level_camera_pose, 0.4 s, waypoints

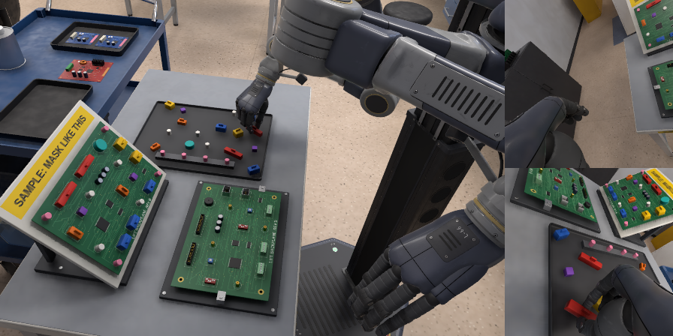R 31 722 899, 0 100 0, -67 0 -74, 3, tips 15 33 125, 16 59 126, 6 44 72, -10 41 64, -21 40 58. L 200 443 238, 0 100 0, 94 0 33, 96, tips 15 12 123, 21 -106 124, 4 -106 125, -13 -107 122, -28 -104 102. Base. Camera 751, 3 70 71, 100 -4 0
R508680475500600500433500426003t500500500i500500500m500500500r500500500l500500500 L550611309500600500594500533096t500500500i500500500m500500500r500500500l500500500 B500500500

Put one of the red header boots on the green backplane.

R503671460500600500422500437001t500502500i500499500l500500501 L550611310
